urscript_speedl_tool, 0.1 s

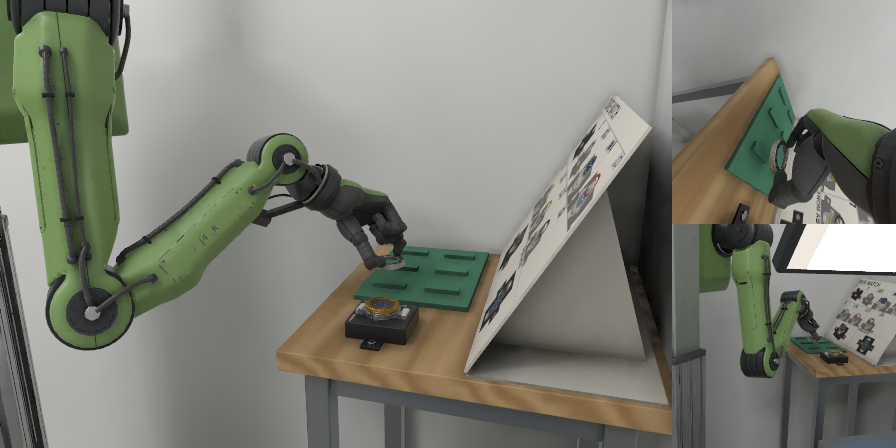R 76 283 803, 58 74 -34, 51 0 86, 24, tips 17 19 107, 17 73 108, 6 44 64, -10 42 56. Base. Camera 331, -1 27 96, 100 3 0

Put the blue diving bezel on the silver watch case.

speedl(in_tool([-0.109, -0.175, 0.039, 0.06, -0.28, 0.30]), a=5)
rq_move(231)
set_thumb([0.000, 0.000, 0.000])
set_index([0.000, 0.000, 0.000])
set_middle([0.000, 0.010, -0.006])
set_ring([0.000, 0.016, -0.015])
set_base([0.000, 0.000, 0.00])
